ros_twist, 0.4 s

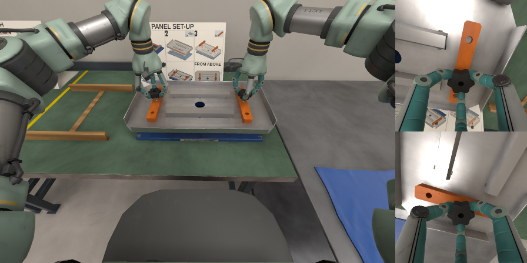R 588 -177 965, 0 0 -100, 98 -22 0, 33, tips 0 -25 145, 21 12 146, -22 12 145. L 593 163 967, 0 -1 -100, -66 75 -1, 33, tips 0 24 146, 22 -12 146, -21 -12 146. Base. Head 0 48. Camera 106 0 1294, 66 0 -75, 0 -100 0

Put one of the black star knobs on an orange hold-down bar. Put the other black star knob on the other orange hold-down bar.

right_twist: {linear: {x: -0.001, y: 0.000, z: -0.018}, angular: {x: 0.00, y: 0.01, z: -2.12}}
right_gripper: {position: 0.018}
right_thumb: {thumb_x: 0.000, thumb_y: 0.000, thumb_z: 0.000}
right_index: {index_x: 0.000, index_y: 0.000, index_z: 0.000}
right_middle: {middle_x: 0.000, middle_y: 0.000, middle_z: 0.000}
left_twist: {linear: {x: 0.000, y: 0.000, z: -0.017}, angular: {x: 0.00, y: 0.01, z: -2.12}}
left_gripper: {position: 0.019}
left_thumb: {thumb_x: 0.000, thumb_y: 0.000, thumb_z: 0.000}
left_index: {index_x: 0.000, index_y: 0.000, index_z: 0.000}
left_middle: {middle_x: 0.000, middle_y: 0.000, middle_z: 0.000}
cmd_vel: {linear: {x: 0.000, y: 0.000}, angular: {z: 0.000}}
head: {pan: 0.00, tilt: 0.00}
